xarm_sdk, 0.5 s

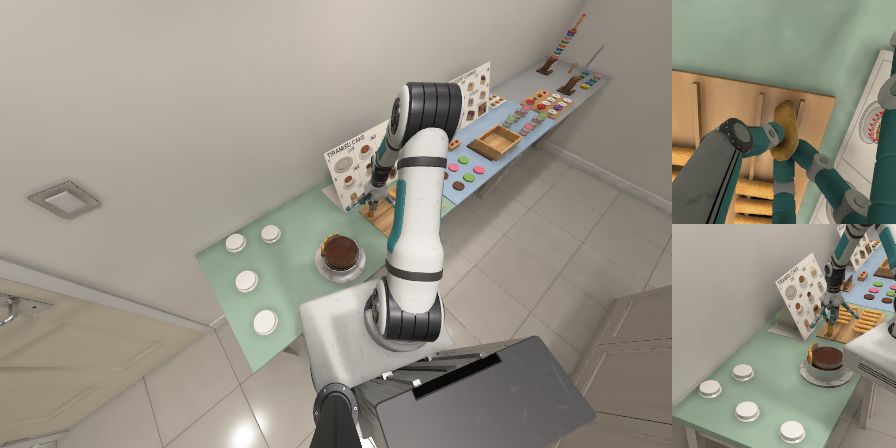R 537 -182 91, 0 0 -100, 92 -38 0, 11, tips 0 -14 148, 110 -36 132, 7 11 148, -9 12 148, -113 -37 129. Base. Camera 9 164 888, 51 -17 -84, -31 -95 0
arm.set_servo_cartesian([537.1, -182.2, 91.2, 179.8, 0.1, 67.4])
arm.set_gripper_position(62)
arm.move_thumb(0.0, -13.6, 147.7)
arm.move_index(110.3, -35.5, 131.7)
arm.move_middle(7.4, 10.7, 148.0)
arm.move_ring(-8.6, 11.8, 147.7)
arm.move_little(-113.1, -36.6, 128.9)
base.move(0.0, 0.0, 0.0)

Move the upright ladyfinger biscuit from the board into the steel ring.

arm.set_servo_cartesian([535.5, -170.1, 112.2, 179.9, 0.1, 64.5])
arm.set_gripper_position(0)
arm.move_thumb(0.0, -3.4, 141.4)
arm.move_index(100.5, -32.9, 139.4)
arm.move_middle(3.4, 4.1, 143.0)
arm.move_ring(-4.0, 5.3, 142.7)
arm.move_little(-102.6, -33.3, 138.0)
base.move(0.0, 0.1, 0.0)
